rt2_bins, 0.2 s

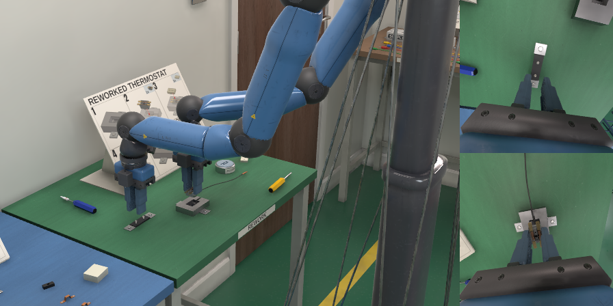R 437 123 65, 0 -1 -100, -100 0 0, 22. L 506 276 53, 0 0 -100, -100 0 0, 22. Base. Camera -571 1479 916, 50 -76 -41, -84 -55 1

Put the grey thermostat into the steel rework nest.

0 128 128 123 128 128 128 255 128 128 128 128 128 128 197 128 128 128
